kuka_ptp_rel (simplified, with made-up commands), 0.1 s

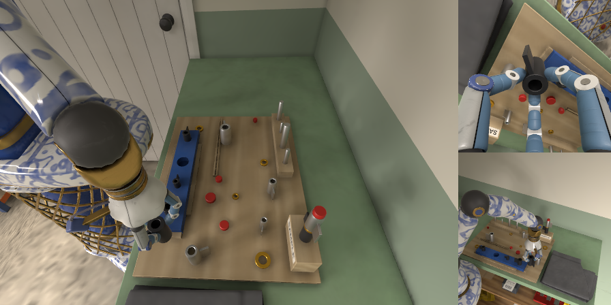R joints 61 20 20 110 -9 51 -131, 363 -292 971, 0 0 -100, -8 100 -1, 28, tips 0 -21 146, 20 12 147, -19 10 146. Torso joints 536. Base. Camera 532 -466 1402, -6 64 -76, 100 4 -4

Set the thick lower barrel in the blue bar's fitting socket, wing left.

PTP_REL {A1 -1.73, A2 -1.91, A3 -1.05, A4 1.20, A5 1.37, A6 0.41, A7 8.47}
GRIP(12.5)
SET_thumb({thumb_x 0.0, thumb_y 1.5, thumb_z -0.5})
SET_index({index_x -1.6, index_y -1.0, index_z -0.6})
SET_middle({middle_x 1.5, middle_y -0.6, middle_z -0.5})
